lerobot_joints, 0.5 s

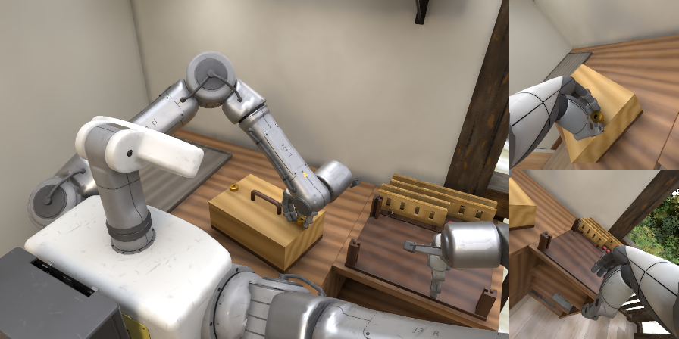R joints 42 121 -56 122 -82 32 -162, 446 -443 176, 0 0 -100, 100 9 0, 70, tips 12 8 134, 25 94 136, 6 94 135, -11 94 131. L joints 126 9 -110 101 110 -81 164, 528 -95 129, 0 0 -100, -46 -89 0, 23, tips 15 -30 135, 25 -69 136, 7 -68 136, -11 -69 131. Torso joints 644. Base. Camera -244 -403 866, 71 42 -57, 50 -87 -2
{"right_j1.pos": 42.1, "right_j2.pos": 121.4, "right_j3.pos": -56.0, "right_j4.pos": 122.4, "right_j5.pos": -82.5, "right_j6.pos": 31.7, "right_j7.pos": -161.9, "right_grip.pos": 67, "right_thumb_x.pos": 11.6, "right_thumb_y.pos": 7.9, "right_thumb_z.pos": 133.9, "right_index_x.pos": 24.7, "right_index_y.pos": 94.1, "right_index_z.pos": 135.7, "right_middle_x.pos": 6.4, "right_middle_y.pos": 93.5, "right_middle_z.pos": 135.3, "right_ring_x.pos": -11.3, "right_ring_y.pos": 94.2, "right_ring_z.pos": 131.3, "left_j1.pos": 126.4, "left_j2.pos": 8.7, "left_j3.pos": -109.7, "left_j4.pos": 101.0, "left_j5.pos": 109.8, "left_j6.pos": -80.8, "left_j7.pos": 164.1, "left_grip.pos": 22, "left_thumb_x.pos": 15.0, "left_thumb_y.pos": -29.6, "left_thumb_z.pos": 134.9, "left_index_x.pos": 24.9, "left_index_y.pos": -69.5, "left_index_z.pos": 135.7, "left_middle_x.pos": 7.0, "left_middle_y.pos": -68.1, "left_middle_z.pos": 136.0, "left_ring_x.pos": -10.9, "left_ring_y.pos": -69.2, "left_ring_z.pos": 131.1, "t1.pos": 643.6, "forward.pos": 0.0, "left.pos": 0.0, "turn_left.pos": 0.0}

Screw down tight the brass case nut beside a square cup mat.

{"right_j1.pos": 42.1, "right_j2.pos": 121.4, "right_j3.pos": -56.0, "right_j4.pos": 122.5, "right_j5.pos": -82.6, "right_j6.pos": 31.8, "right_j7.pos": -161.7, "right_grip.pos": 67, "right_thumb_x.pos": 11.4, "right_thumb_y.pos": 7.4, "right_thumb_z.pos": 133.8, "right_index_x.pos": 24.6, "right_index_y.pos": 94.1, "right_index_z.pos": 135.7, "right_middle_x.pos": 6.5, "right_middle_y.pos": 93.4, "right_middle_z.pos": 135.3, "right_ring_x.pos": -11.3, "right_ring_y.pos": 94.4, "right_ring_z.pos": 131.3, "left_j1.pos": 126.5, "left_j2.pos": 9.4, "left_j3.pos": -109.9, "left_j4.pos": 102.7, "left_j5.pos": 107.6, "left_j6.pos": -79.7, "left_j7.pos": 162.7, "left_grip.pos": 5, "left_thumb_x.pos": 17.2, "left_thumb_y.pos": -50.5, "left_thumb_z.pos": 128.6, "left_index_x.pos": 23.9, "left_index_y.pos": -59.7, "left_index_z.pos": 132.2, "left_middle_x.pos": 6.5, "left_middle_y.pos": -63.7, "left_middle_z.pos": 133.8, "left_ring_x.pos": -10.9, "left_ring_y.pos": -62.6, "left_ring_z.pos": 131.1, "t1.pos": 643.6, "forward.pos": 0.0, "left.pos": 0.1, "turn_left.pos": 0.0}
